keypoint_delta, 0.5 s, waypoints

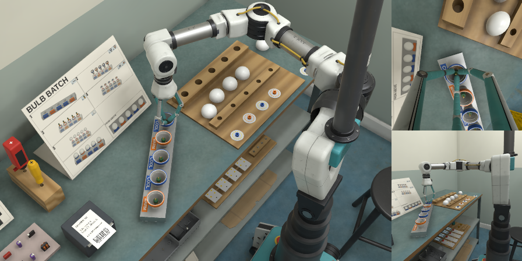R -105 1414 1150, 0 100 -1, 63 -1 -78, 10, tips 0 -13 200, 9 5 199, -9 6 199. Base. Camera 1488, 0 79 61, 100 0 0

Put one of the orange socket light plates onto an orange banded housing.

R567483513498500504501500495t500500500i503501501m498501501 B500500500
